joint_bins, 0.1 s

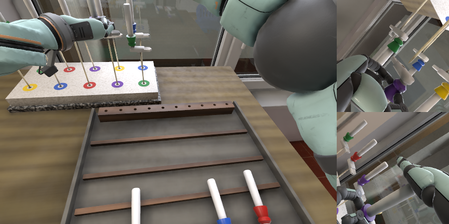R joints 136 24 -79 40 101 -58 31, 762 96 276, 39 10 -91, 74 56 38, 25, tips 46 87 63, 22 121 81, 3 129 86. L joints 103 64 -64 97 29 -25 -12, 758 95 237, 100 1 0, -1 100 0, 10, tips 14 -23 91, 15 -52 92, 5 -37 53. Torso joints 72. Base. Head -9 23. Camera 291 -13 374, 69 -14 -71, -14 -99 6

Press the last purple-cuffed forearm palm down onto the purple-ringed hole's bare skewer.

126 123 129 121 127 131 124 79 128 128 128 128 128 128 128 128 128 129 128 126 128 130 128 127 0 128 128 128 128 128 128 128 128 128 128 128 128 128 128 128
